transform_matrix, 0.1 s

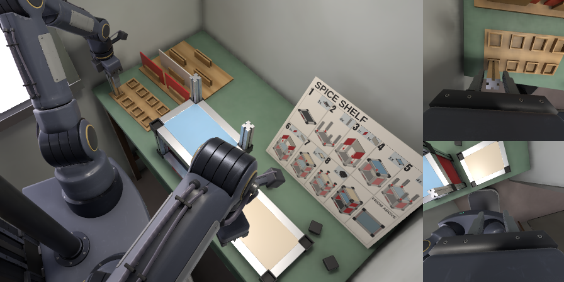R 303 -170 1145, 0 0 -100, 1 -100 0, 42. L 217 543 867, 0 0 -100, 35 -94 0, 42. Base. Camera 211 -342 1746, 22 49 -85, 92 -40 0
right matrix: 1.000 0.005 -0.003 0.303 0.005 -1.000 0.004 -0.170 -0.003 -0.004 -1.000 1.145; gripper: 0.042
left matrix: 0.938 0.345 -0.001 0.217 0.345 -0.938 -0.003 0.543 -0.002 0.002 -1.000 0.867; gripper: 0.042
base: 0.000 0.000 0.000

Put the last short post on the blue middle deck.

left matrix: 0.937 0.349 -0.001 0.217 0.349 -0.937 -0.002 0.542 -0.001 0.001 -1.000 0.866
